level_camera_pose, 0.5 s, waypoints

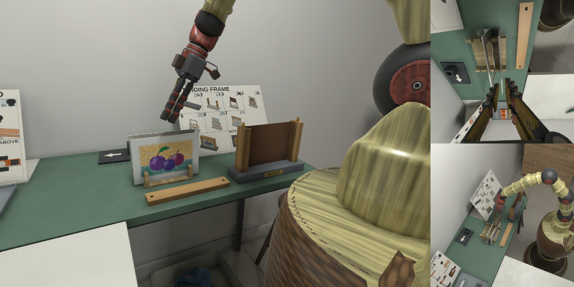R -132 160 671, -41 89 -18, 44 2 -90, 14. Base. Camera 1163, 1 35 94, 100 -3 0
R467540418459589482544502410014 B500500500

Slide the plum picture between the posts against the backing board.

R467551418458589483543503410014
